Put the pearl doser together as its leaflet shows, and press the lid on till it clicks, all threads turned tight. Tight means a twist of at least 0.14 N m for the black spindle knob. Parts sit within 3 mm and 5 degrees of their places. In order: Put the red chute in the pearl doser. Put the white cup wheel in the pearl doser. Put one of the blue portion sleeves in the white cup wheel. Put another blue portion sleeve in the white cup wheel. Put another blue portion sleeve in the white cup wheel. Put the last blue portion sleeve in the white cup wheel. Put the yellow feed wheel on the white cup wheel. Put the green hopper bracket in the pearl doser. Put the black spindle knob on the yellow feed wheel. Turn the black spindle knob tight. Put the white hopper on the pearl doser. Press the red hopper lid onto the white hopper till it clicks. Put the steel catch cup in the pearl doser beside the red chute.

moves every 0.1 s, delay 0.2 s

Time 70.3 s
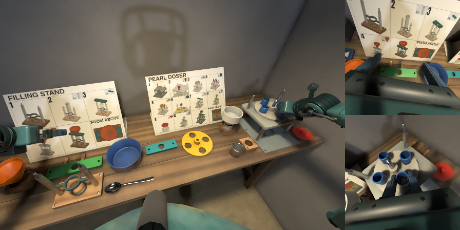C542 R628610374517571568597500476032e630556263 L395591326489571570599500515110e382589225

hold
hold
hold
R500500500500500501513
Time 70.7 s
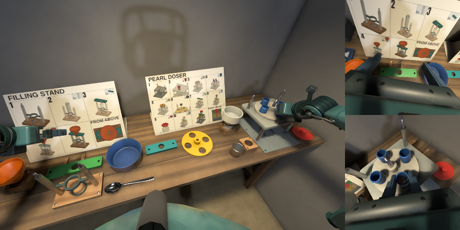C542 R628612374518571568597500476032e629556264 L395591326489571570599500515110e382589225

hold
hold
hold
hold
hold
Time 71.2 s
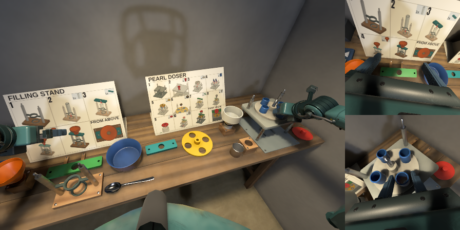C542 R628612374517571568597500476045e629556263 L395591326489571570599500515110e382589225

R499492496
R497484491500499499500
R489477484500496499500
R479476479500492499503
R468481475499487499500
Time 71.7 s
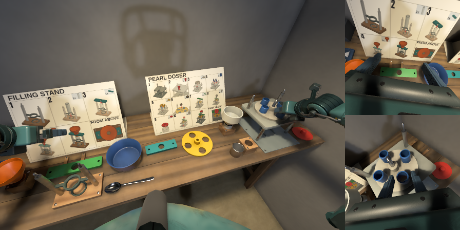C542 R627608372517571569597500477045e630554262 L395591326489571570599500515110e382589225

R459489473499483500500
R455495472499481500500
R454496472500480500500
R454498474500480500500
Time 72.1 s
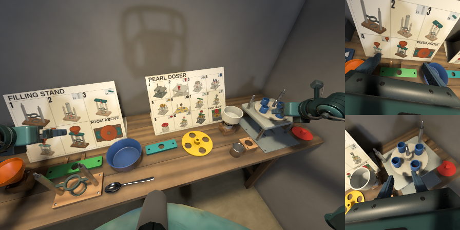C542 R613601361504571570600499496048e633545253 L395591326489571570599500515110e382589225

R454501478499480500503
R454505482499480500500
R454508486499480500500
R454512491499480501500
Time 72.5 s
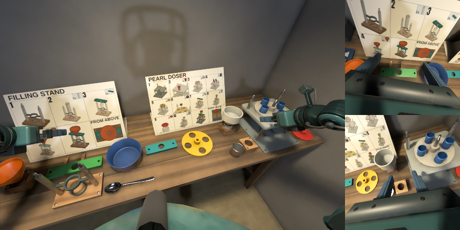C542 R594600351484571568597498524051e634538248 L395591326489571570599500515110e382589225

R455516496500480501500
R456520500500480500500
R456523503499480500503e492531525
R455525506499480500500e488533529
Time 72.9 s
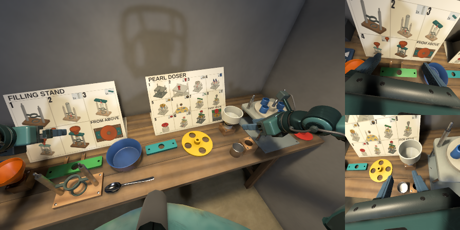C542 R575605348465571560586499551051e634544252 L395591326489571570599500515110e382589225

R456526509500481499503e485533530
R457528509500481499500
R457527508500480500500
R457527508500480500500
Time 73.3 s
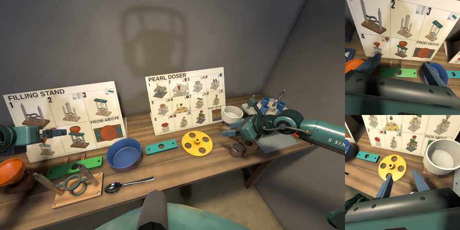C542 R556616350450572547568499574054e629558264 L395591326489571570599500515110e382589225

R459526508500482500500
R468521506500486500500
R478514504500490499500
R490507502500495499500
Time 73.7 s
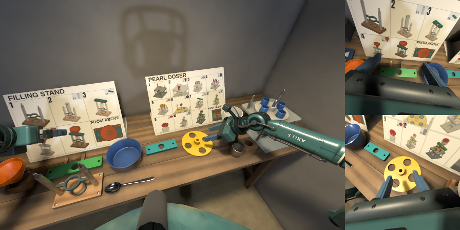C542 R538627353438572531545500589054e619571276 L395591326489571570599500515110e382589225

hold
hold
R500500500
R499501500
R497505501500499500500
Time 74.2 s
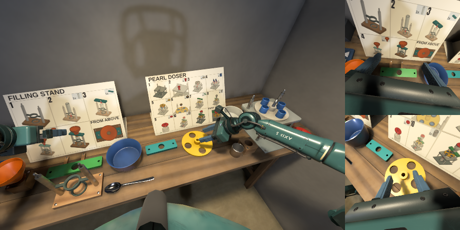C542 R534630354437573527539500592054e614575280 L395591326489571570599500515110e382589225

R495511501500499500495
R492517502500499501500
R491519503500499501492
R492518503
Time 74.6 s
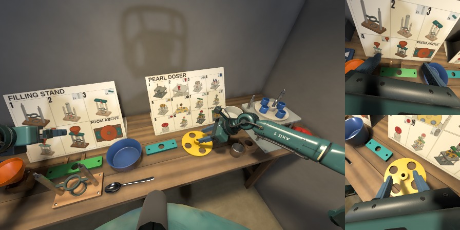C542 R533632354437573526538500592054e613576281 L395591326489571570599500515110e382589225

R494516503
R495514502
R496511502
R498506501
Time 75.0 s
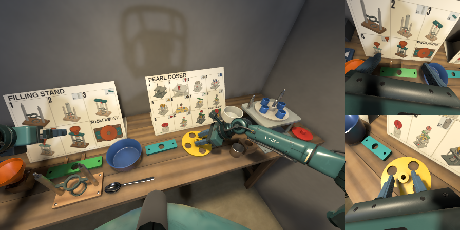C542 R530639356435572526537500593046e608580282 L395591326489571570599500515110e382589225

R499502500
hold
R500500500500500500472
hold
